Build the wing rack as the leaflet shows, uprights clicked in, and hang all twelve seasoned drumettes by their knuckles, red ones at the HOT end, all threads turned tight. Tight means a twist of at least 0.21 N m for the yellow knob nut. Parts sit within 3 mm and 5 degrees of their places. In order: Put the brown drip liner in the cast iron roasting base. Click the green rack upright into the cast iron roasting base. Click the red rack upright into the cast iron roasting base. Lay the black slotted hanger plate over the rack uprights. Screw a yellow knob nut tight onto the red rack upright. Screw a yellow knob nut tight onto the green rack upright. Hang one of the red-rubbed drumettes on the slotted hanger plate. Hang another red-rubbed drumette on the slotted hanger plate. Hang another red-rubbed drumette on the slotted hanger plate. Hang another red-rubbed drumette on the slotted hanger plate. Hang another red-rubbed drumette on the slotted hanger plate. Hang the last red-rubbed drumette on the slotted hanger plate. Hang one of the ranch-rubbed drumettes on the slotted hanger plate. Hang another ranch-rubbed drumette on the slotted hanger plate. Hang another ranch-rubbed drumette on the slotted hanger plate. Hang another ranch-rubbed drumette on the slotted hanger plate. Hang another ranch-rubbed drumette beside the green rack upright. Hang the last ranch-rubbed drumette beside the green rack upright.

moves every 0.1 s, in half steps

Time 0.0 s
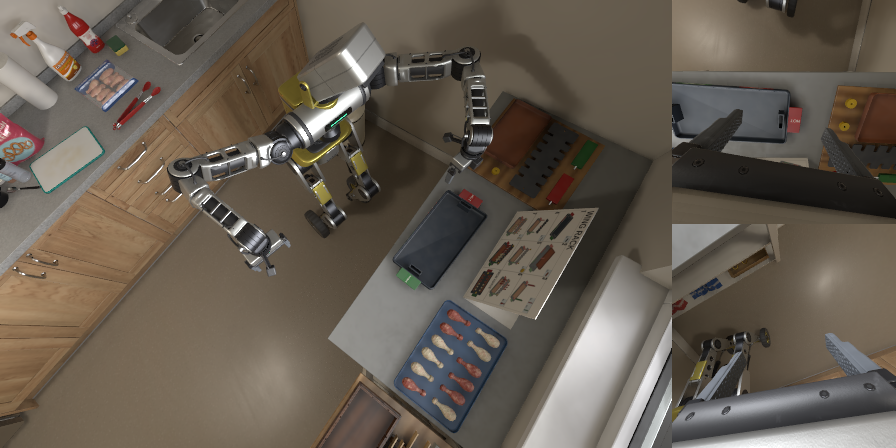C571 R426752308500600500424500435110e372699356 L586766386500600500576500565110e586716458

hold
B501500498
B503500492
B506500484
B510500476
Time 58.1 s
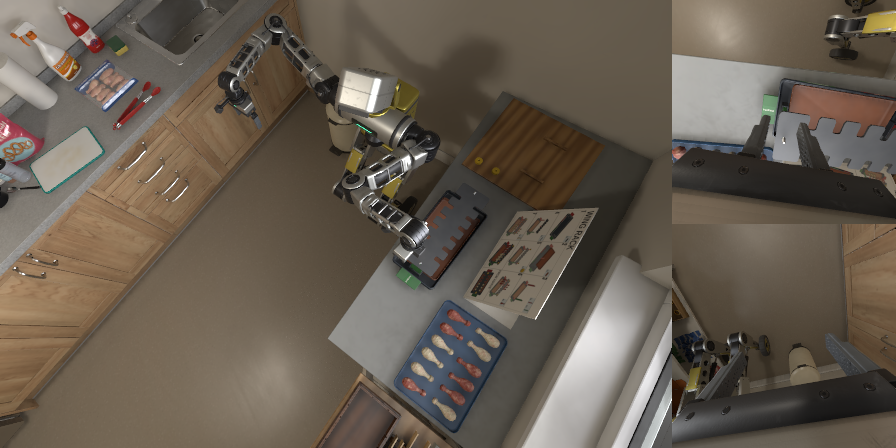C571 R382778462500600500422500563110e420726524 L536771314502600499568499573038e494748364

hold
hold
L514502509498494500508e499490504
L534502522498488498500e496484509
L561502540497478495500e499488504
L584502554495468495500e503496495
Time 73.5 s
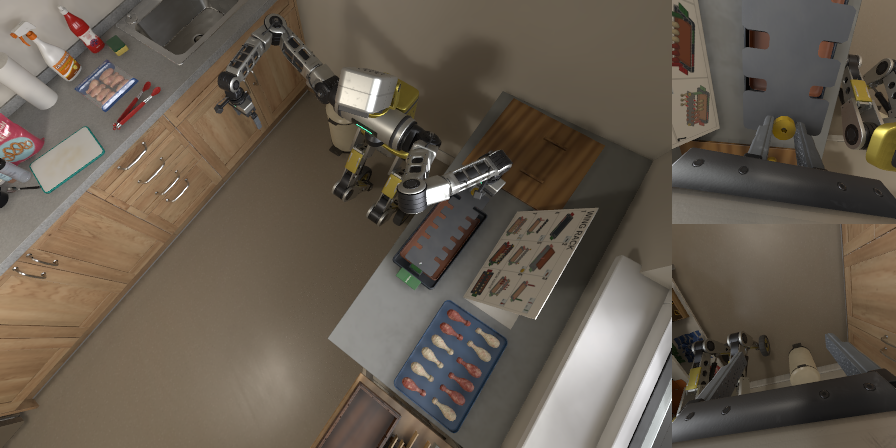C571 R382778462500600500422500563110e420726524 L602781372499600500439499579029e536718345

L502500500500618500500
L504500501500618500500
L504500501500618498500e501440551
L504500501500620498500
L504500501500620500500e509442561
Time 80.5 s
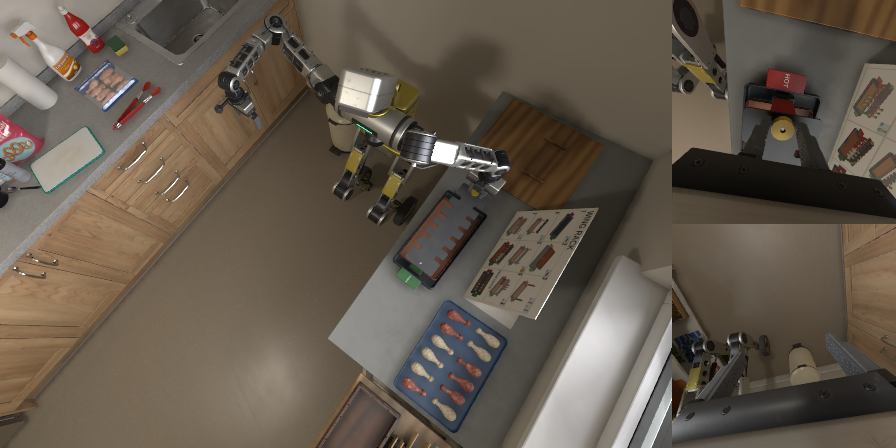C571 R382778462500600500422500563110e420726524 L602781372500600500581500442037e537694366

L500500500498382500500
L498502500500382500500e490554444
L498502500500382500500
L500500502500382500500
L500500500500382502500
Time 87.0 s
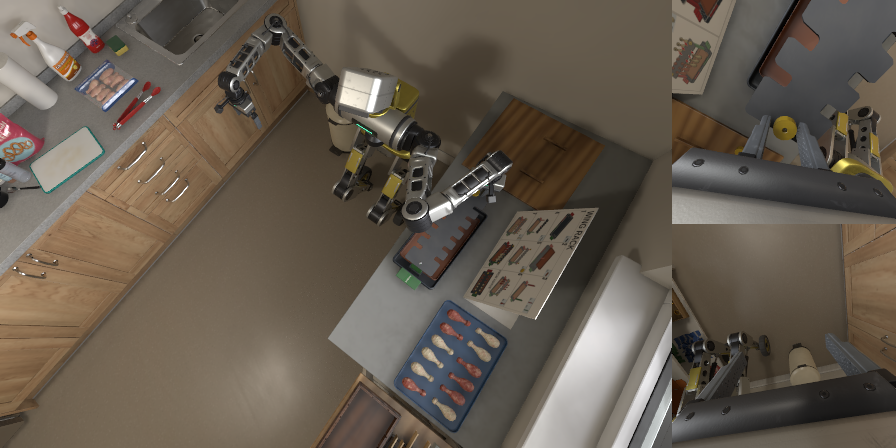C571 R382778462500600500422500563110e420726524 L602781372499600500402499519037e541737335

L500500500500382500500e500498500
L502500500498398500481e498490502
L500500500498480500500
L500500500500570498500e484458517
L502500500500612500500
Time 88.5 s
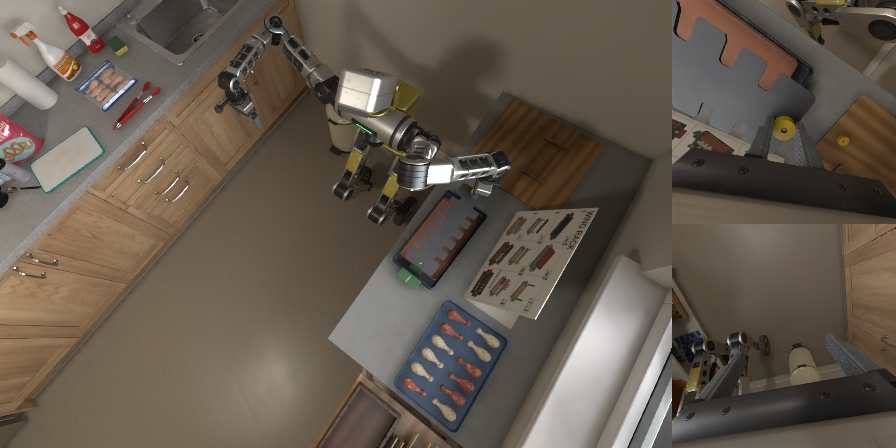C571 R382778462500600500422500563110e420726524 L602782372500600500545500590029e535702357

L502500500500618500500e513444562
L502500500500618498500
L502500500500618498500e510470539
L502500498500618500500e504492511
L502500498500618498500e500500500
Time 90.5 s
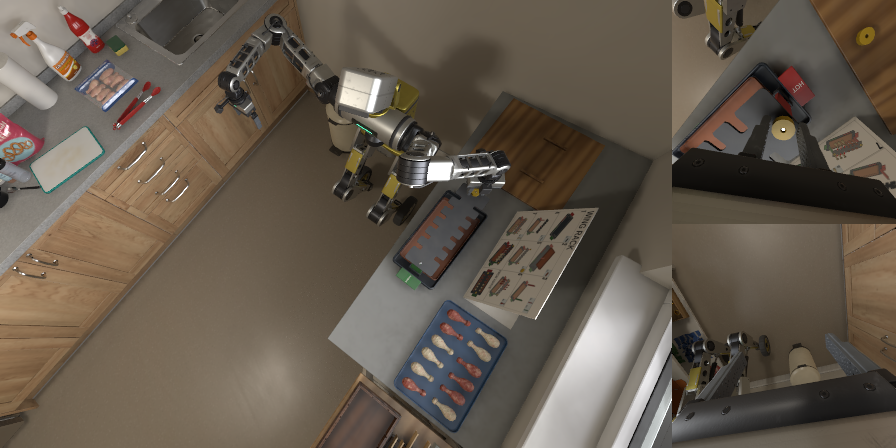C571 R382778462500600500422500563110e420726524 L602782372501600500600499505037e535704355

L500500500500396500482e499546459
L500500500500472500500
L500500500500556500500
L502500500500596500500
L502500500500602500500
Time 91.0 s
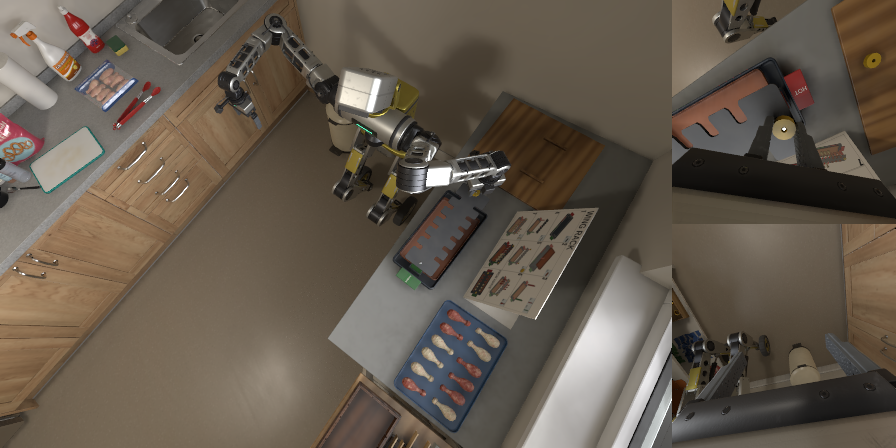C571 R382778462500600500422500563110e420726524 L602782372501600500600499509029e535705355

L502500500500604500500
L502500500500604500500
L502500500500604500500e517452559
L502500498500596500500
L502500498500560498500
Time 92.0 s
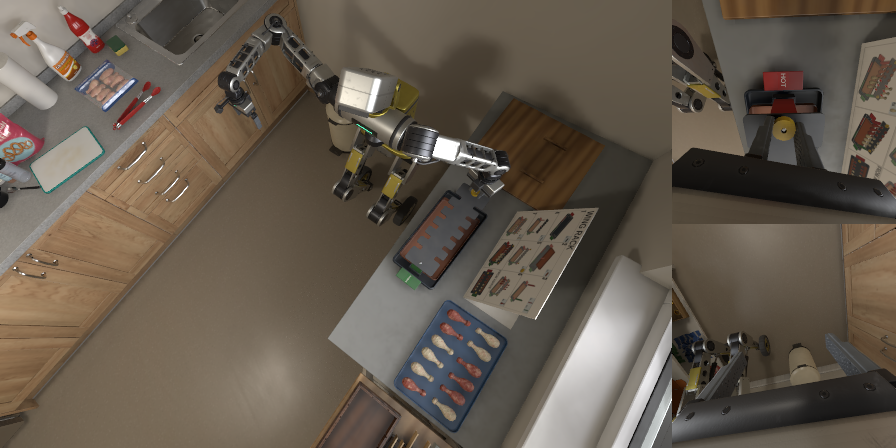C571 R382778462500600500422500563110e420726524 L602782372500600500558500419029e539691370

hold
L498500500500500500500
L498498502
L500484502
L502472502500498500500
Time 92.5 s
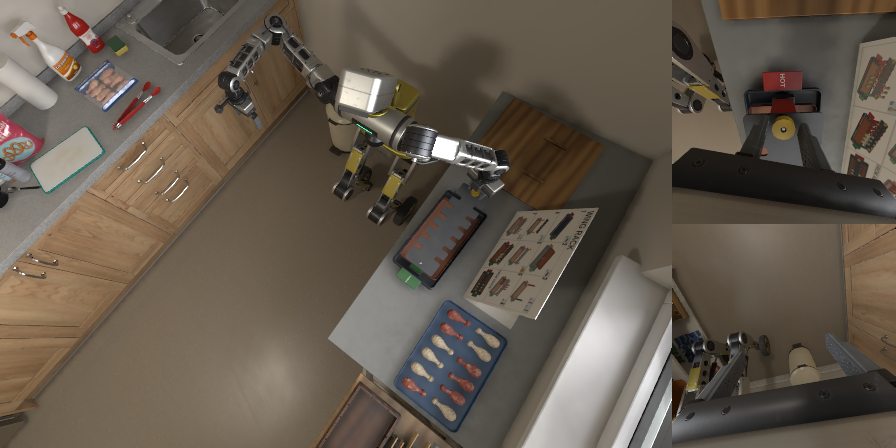C571 R382778462500600500422500563110e420726524 L602781372500600500558499418041e538691371

L505472505502488500500
L512482511505474503500
L520496521507454504500
L528510529510438502506
L532518532512430501500e545528445
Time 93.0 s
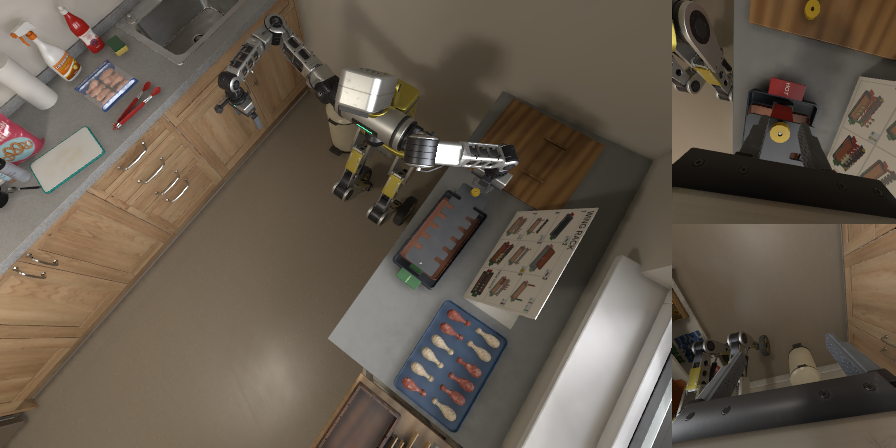C571 R382778462500600500422500563110e420726524 L606777376498600505581504441047e541695364

L533524534515428499500e551532446
L531524534513428497500
L530524531513428495500
L528526529512428492500
L526528529512428492500
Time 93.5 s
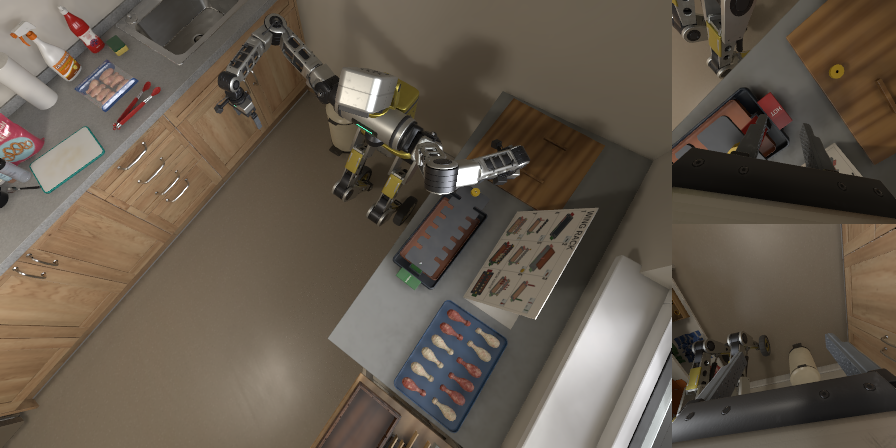C571 R382778462500600500422500563110e420726524 L615784385494599515600505507047e555706350

L526526529510428490500
L528526529509428488500
L528528529507428487500
L528528531505428487500
L527528533503428486500
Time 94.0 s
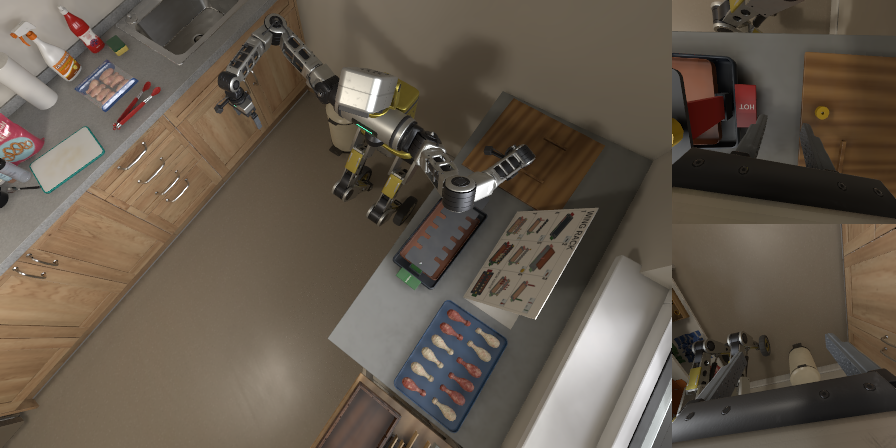C571 R382778462500600500422500563110e420726524 L622791393493598518573493568047e569718343

L529528533501428486500
L531530536497428485500e560524505
L530530538495428485500
L532530540493428486500
L532530540491428488500
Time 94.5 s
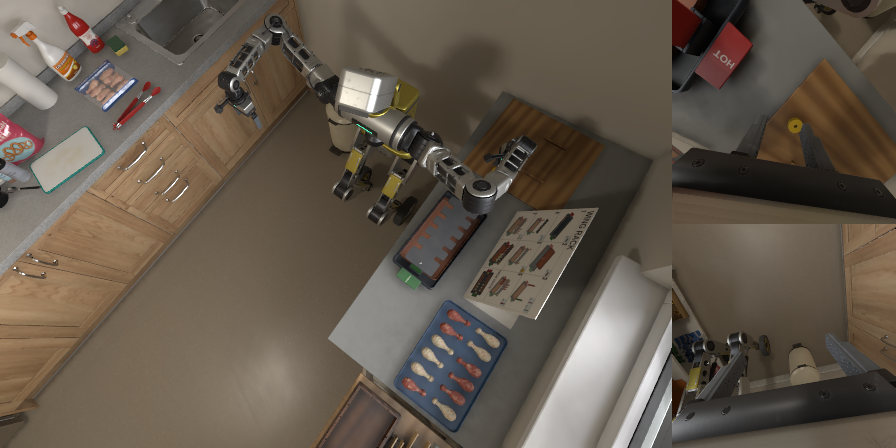C571 R382778462500600500422500563110e420726524 L630799403495599511511489599047e586726344

L532528540488432489500
L528524537488438491500
L522518528491454494500
L514512518493472494500
L506506508497486497500
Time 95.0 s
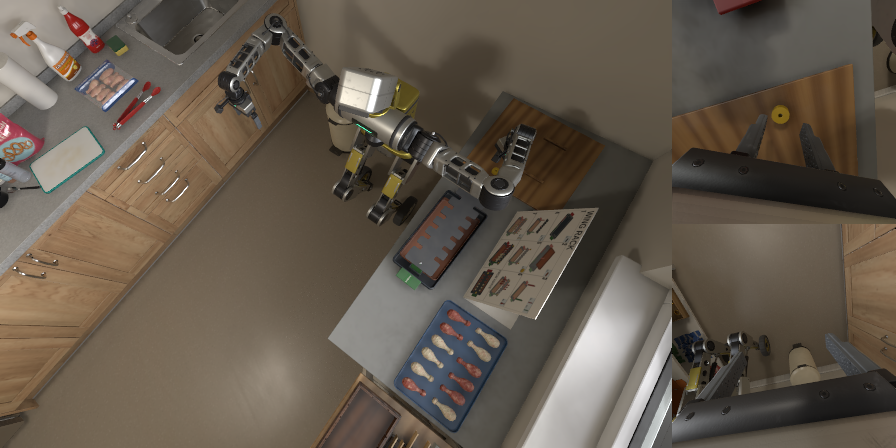C571 R382778462500600500422500563110e420726524 L637805411500600501462499592047e601734350

hold
hold
hold
L501506496
L502516490
L502534492
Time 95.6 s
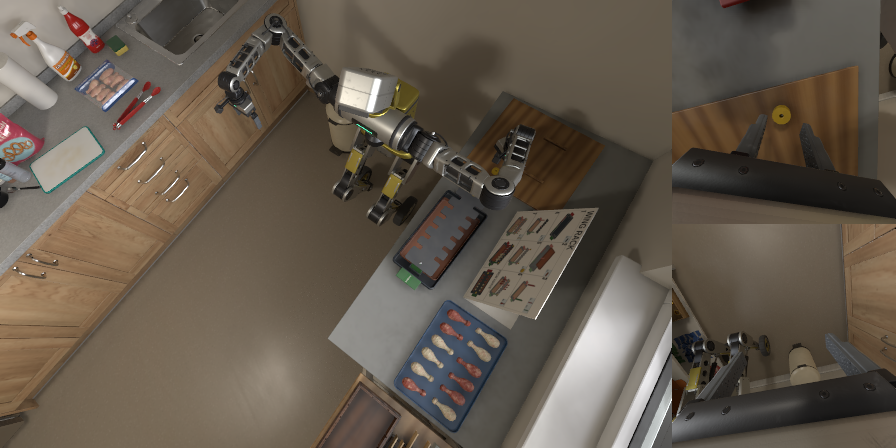C571 R382778462500600500422500563110e420726524 L637806411500600500460499592047e601735351

L501548496
L500544500
L500528500
L500514500
hold
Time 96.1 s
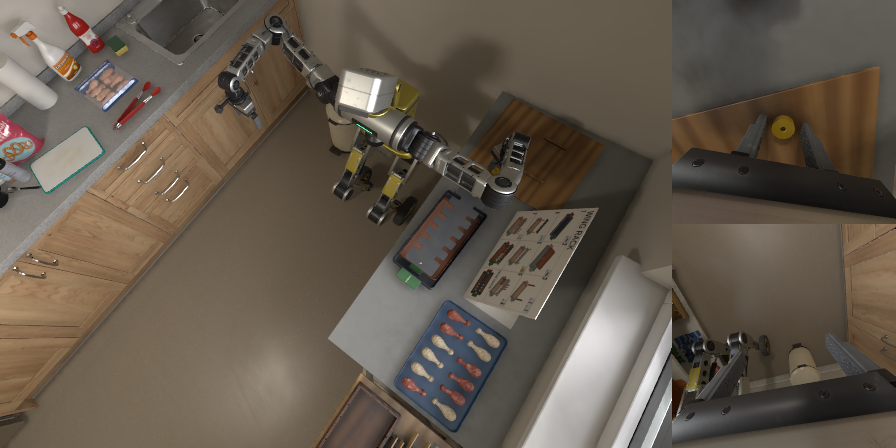C571 R382778462500600500422500563110e420726524 L638816410500600500460499592047e603736352

hold
L500500500500500500472
hold
hold
hold
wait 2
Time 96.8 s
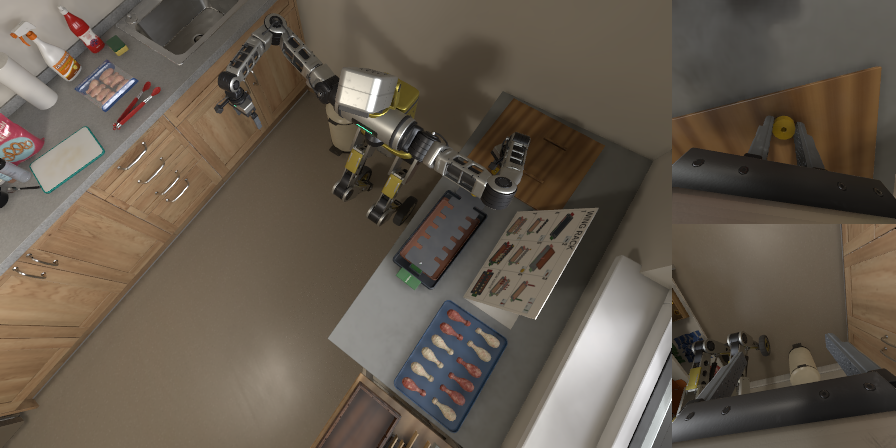C571 R382778462500600500422500563110e420726524 L638816410500600500460499592029e603736352

L500482500
L500466498
L499460487500496498500
L494460470498492500500
L491456439498482500500
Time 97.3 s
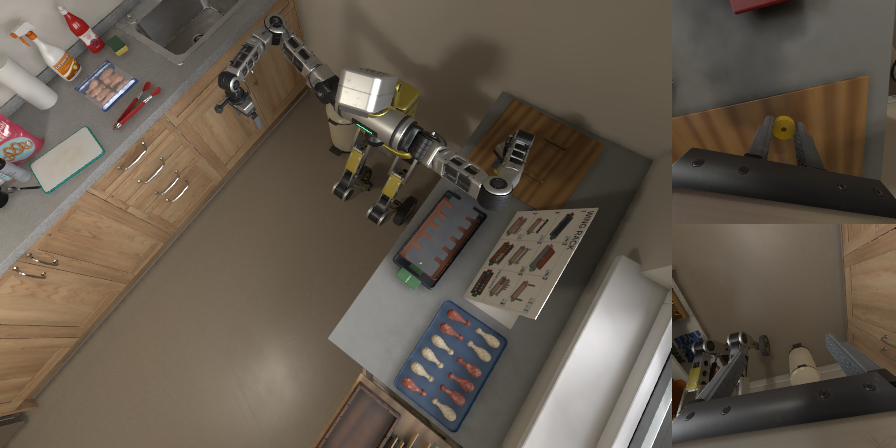C571 R382778462500600500422500563110e420726524 L637807406500600500456500590029e599733349

L488454407500472500500
L483454392500468500500
L480456387498466500500
L475458386496466499500
L468458388496466501500
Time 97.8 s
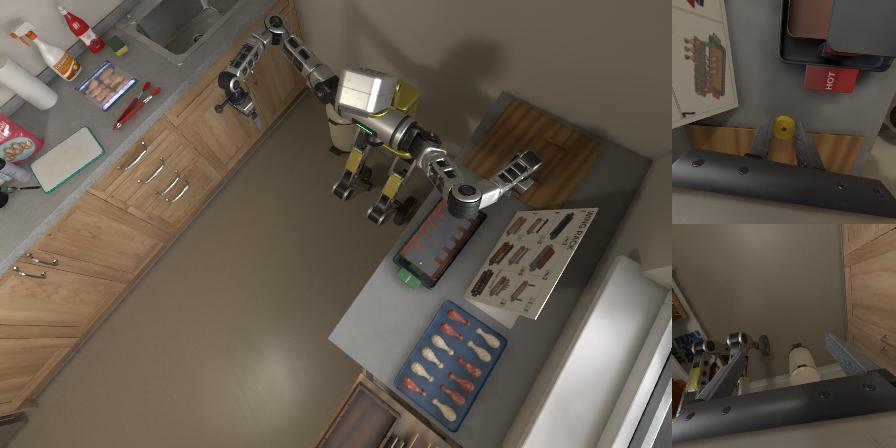C571 R382778462500600500422500563110e420726524 L632795376501600499431501572029e573724340

L461456391496468501500
L454456395496468501500
L445456397496470501500e410500498
L438456402493470503500
L430458408495470503500
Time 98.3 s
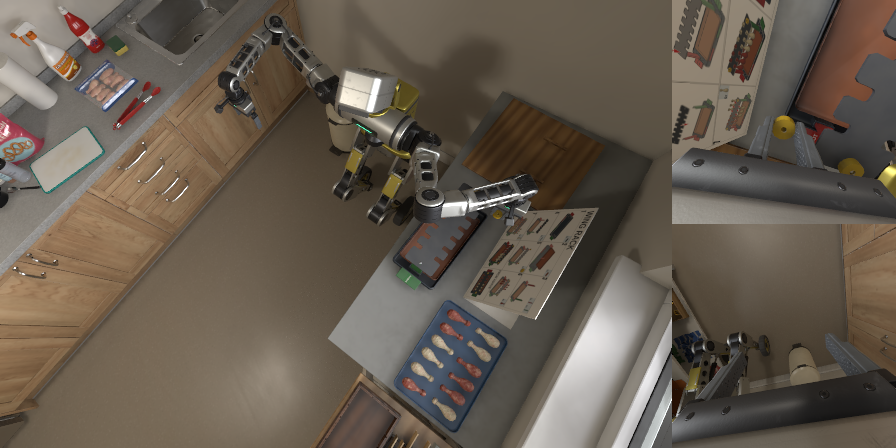C571 R382778462500600500422500563110e420726524 L617783348501600496413503550029e548725338

L423462413495470503500
L414464417497472503500
L409466424497472503500e415514524
L403470431500472502500e420514529
L397476438502472502500
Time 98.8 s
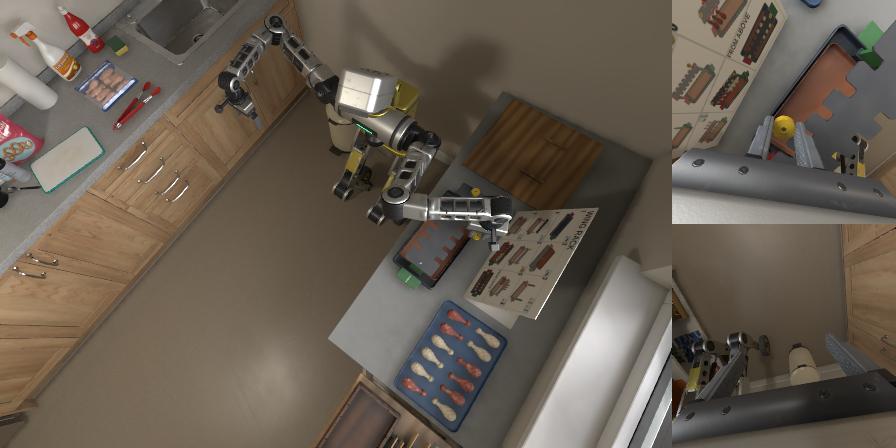C571 R382778462500600500422500563110e420726524 L593774327500600495403502525029e525730343

L392482443502470502500e428514537
L391484447502470502500e432498546
L389484448502470502500e441504544
L388488450502472502500e450512538
L391492455504472501500e458500540
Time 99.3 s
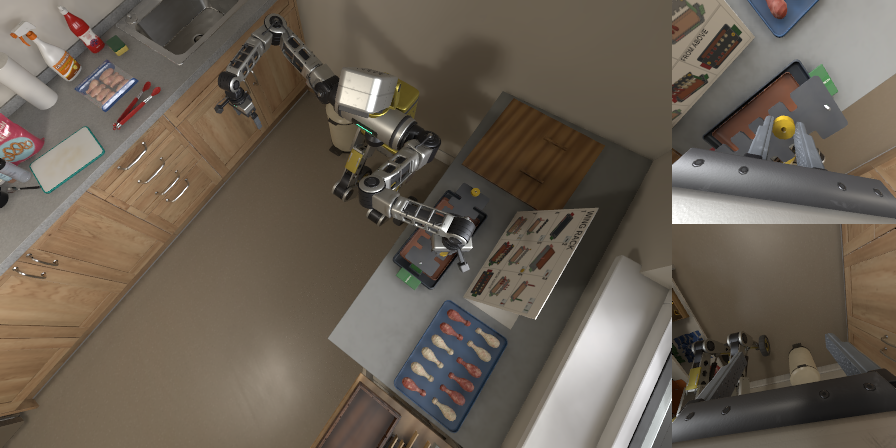C571 R382778462500600500422500563110e420726524 L562770312500600498400500498029e507733354

L400492463504474501500e470492534
L426492473502480500500
L455496482502488500500
L479500491500494502500
L495500497500498502500
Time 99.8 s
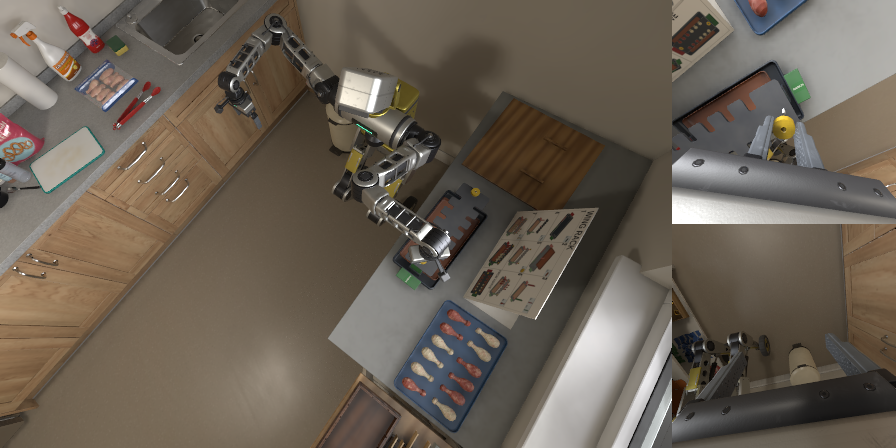C571 R382778462500600500422500563110e420726524 L548769307500600500401500485029e502733359

L500500500
hold
L502502500
L502514500
L502526500
L500534500
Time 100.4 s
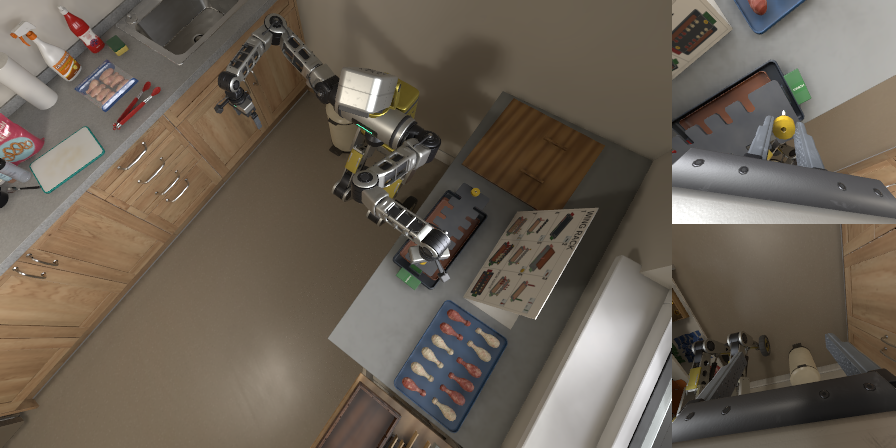C571 R382778462500600500422500563110e420726524 L548772307500600500401500485029e501735359

L500534500
L500528500
L500522500
L500520500
L500518500
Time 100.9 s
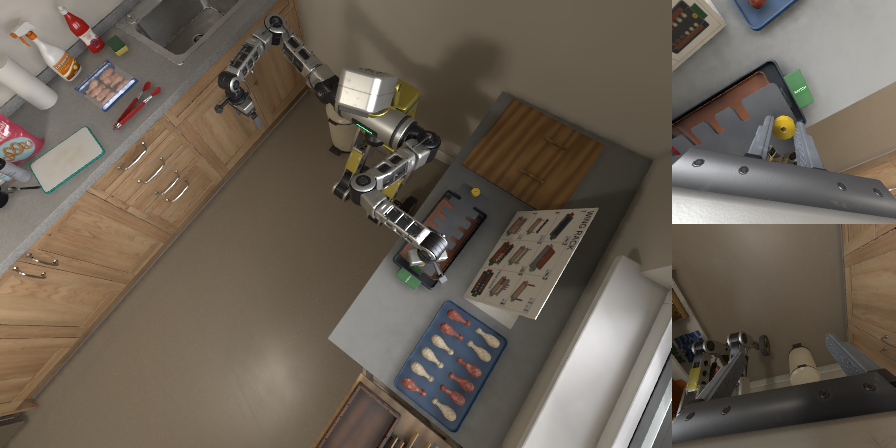C571 R382778462500600500422500563110e420726524 L548779307500600500401500485029e500739359

L500510500
hold
L502504500500500498500
hold
L502504500500508498500
L502504500500550498500e499492504
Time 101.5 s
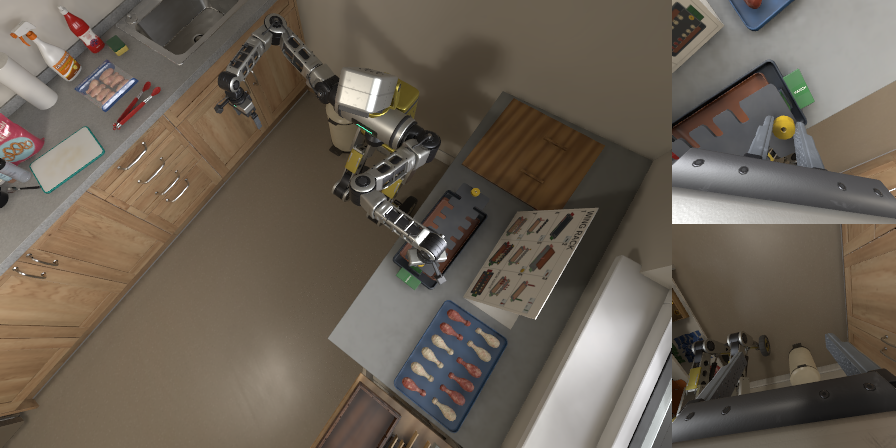C571 R382778462500600500422500563110e420726524 L548780307500600500400500492029e500739359

L502504500500594498500
L502504500500614500500e501482506
L504504501500618500500
L504504501500620498500e503480505
L504504501500620498500
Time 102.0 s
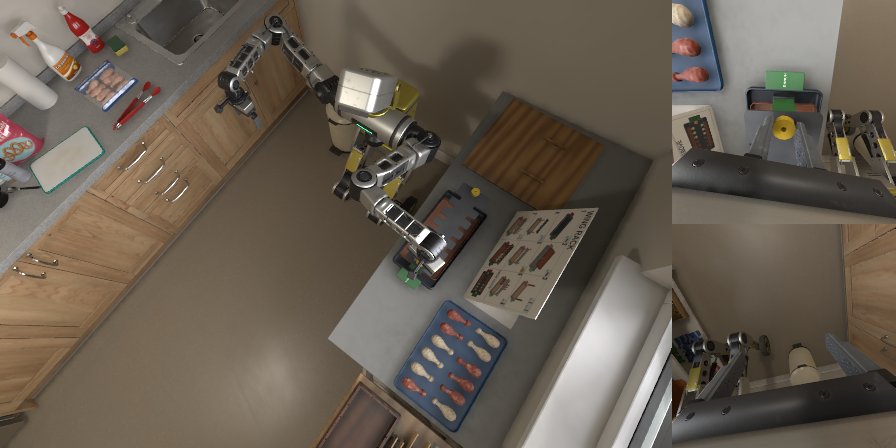C571 R382778462500600500422500563110e420726524 L548780307500600500445500584029e500734360

L504504501500620500500
L506504499500620498500e505478505
L506504499500620498500
L506504499500620498500
L507504497500620498500e507476506
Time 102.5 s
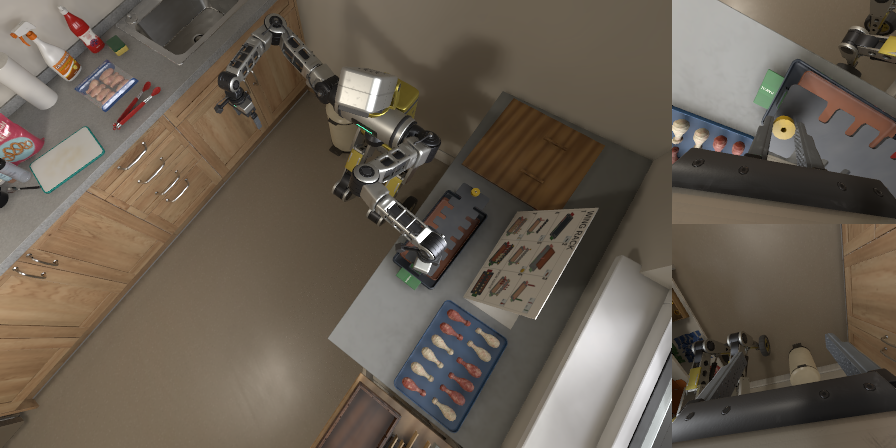C571 R382778462500600500422500563110e420726524 L548780307499600500551500586029e501729362

L507504497500620498500
L507504497500620500500
L507504497500620500500e511474505
L505504495500620498500
L505504495500620498500e513472505
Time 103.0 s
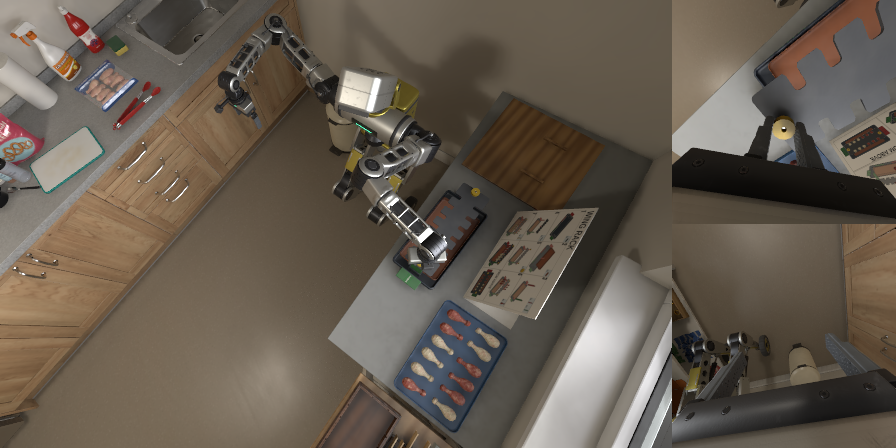C571 R382778462500600500422500563110e420726524 L548780308499600501600501492029e504722364

L505504495498620500500
L505504495498620500500
L503504495500620498500e519470506
L503504495500620498500
L503504497498620500500
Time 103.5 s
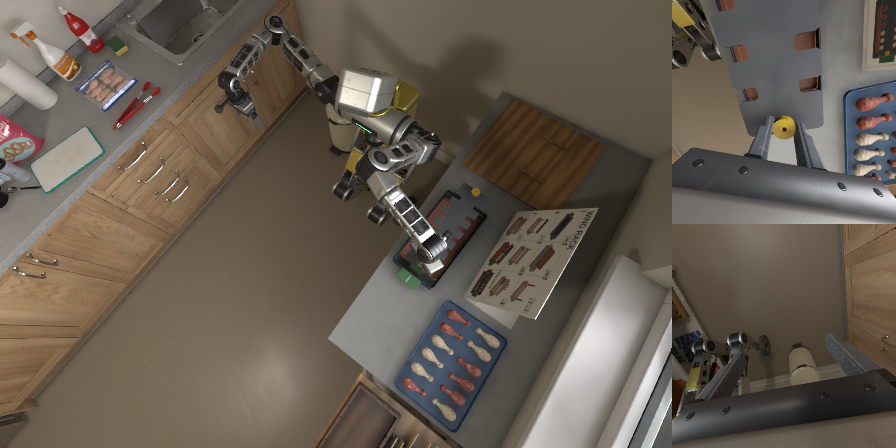C571 R382778462500600500422500563110e420726524 L548780307500600501537501407029e508714366

L503504497500620500500e523468507
L503504497500620500500
L501504496500612500500
L500504498500572500500
hold
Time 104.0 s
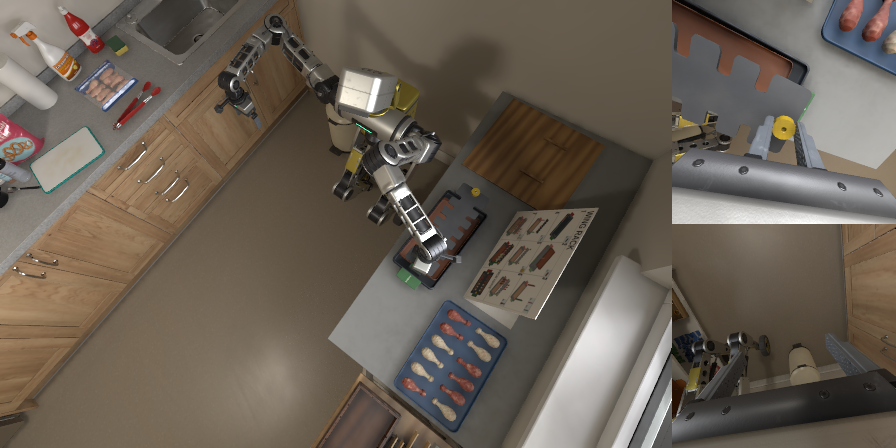C571 R382778462500600500422500563110e420726524 L548780307500600500452500412029e513707368

hold
hold
L502504498500452500510e493510496
L502504498500402500508
L502504498500382500500
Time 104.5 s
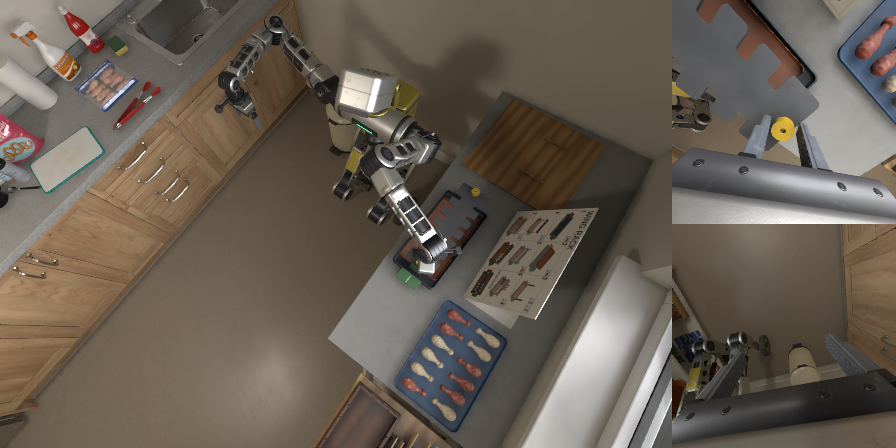C571 R382778462500600500422500563110e420726524 L549781307500600501497501400037e511710367

L500500500498380500500e477530493
L500498502498380500500
L500500500500382500500
L500502500500382502500e486528491
L500500500500382502500
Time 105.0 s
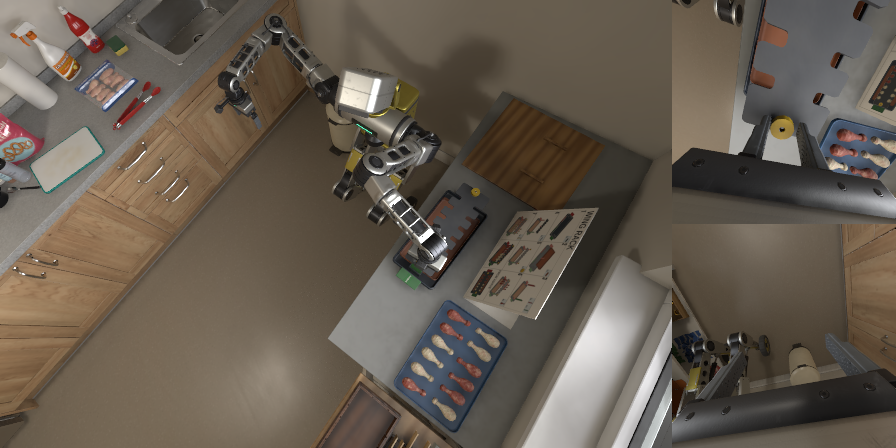C571 R382778462500600500422500563110e420726524 L549781307500600500589500454037e505718365

L500500502500382500500
L498500500500382500500e489526493
L500500498500382500500
L500500500500380500500e494522492
L500502500500380500500
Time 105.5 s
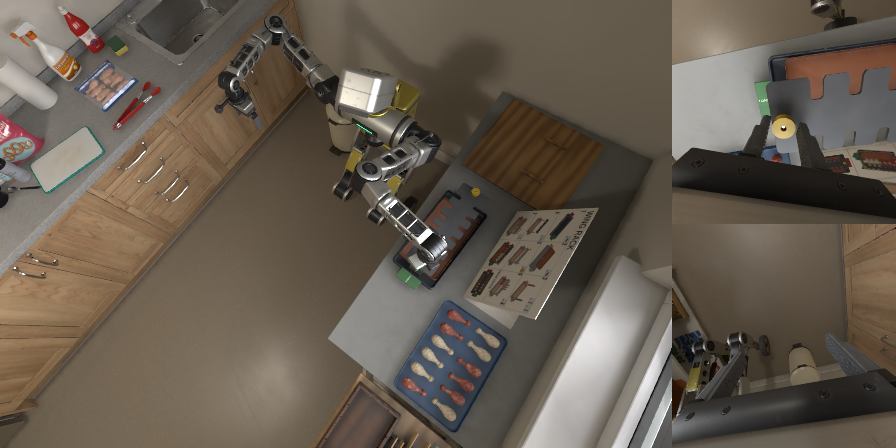C571 R382778462500600500422500563110e420726524 L548780307500600500580500559037e502725363

L500500500498382500500
L500500500500382500500e493522494
L500500500500382502500
L502502500500380502500
L500502500500380500500e497520495
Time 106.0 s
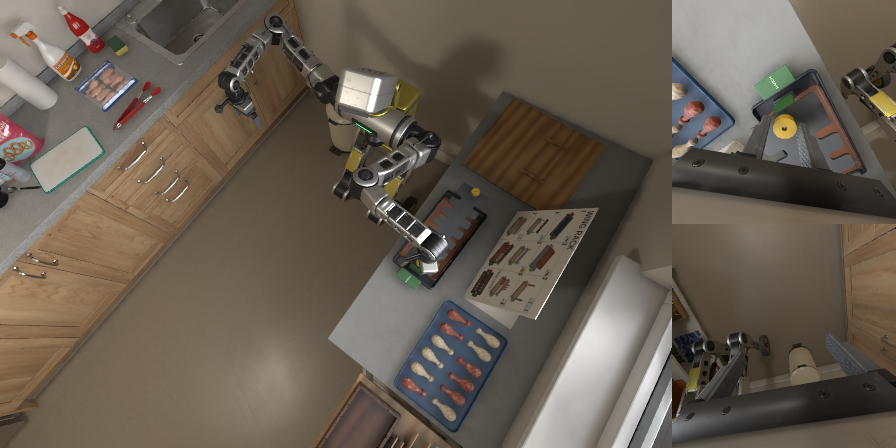C571 R382778462500600500422500563110e420726524 L549781307500600500482500598037e501732361

L500500500500382500500
L500498500498382500500
L502500500500380500500e497518495
L500502500500382500500
L500500500500382500500e499514496
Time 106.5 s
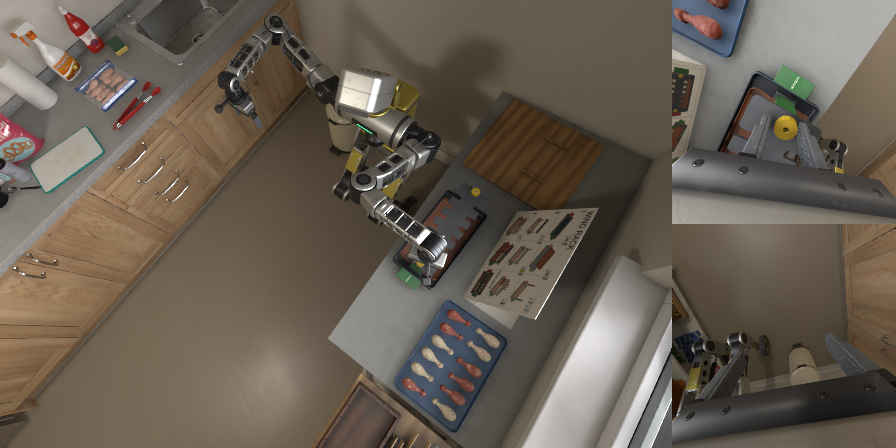C571 R382778462500600500422500563110e420726524 L549781307500600500404500527037e500737359

L498500500500398500481
L500500500500480500500
L502502498500568500500
L502502498500610500500e501480506
L502502498500620498500
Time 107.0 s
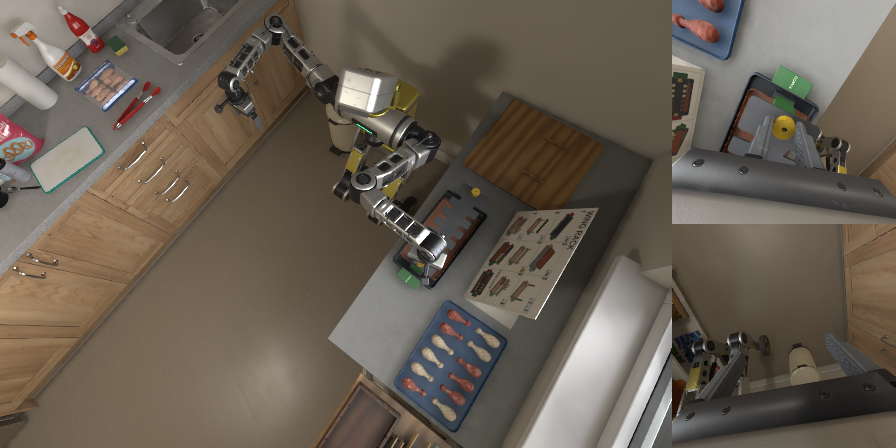C571 R382778462500600500422500563110e420726524 L548780307500600500414500551029e500737359

L502502498500622500500
L502502498500620500500e503480507
L502502498500620500500
L504502499500620500500e505476507
L504502499500620500500
